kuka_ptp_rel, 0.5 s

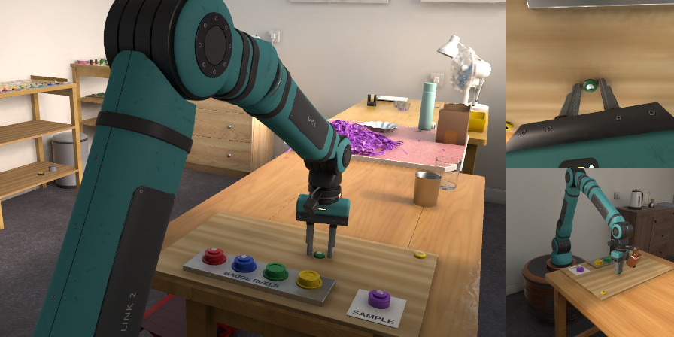R joints 18 20 100 0 60 -18, 770 -225 24, 0 0 -100, 0 100 0, 34. Camera -244 -292 508, 94 21 -29, 22 -97 3

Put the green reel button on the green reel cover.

PTP_REL {A1 0.01, A2 -0.09, A3 0.07, A4 0.25, A5 -0.26, A6 -0.14}
GRIP(18.7)
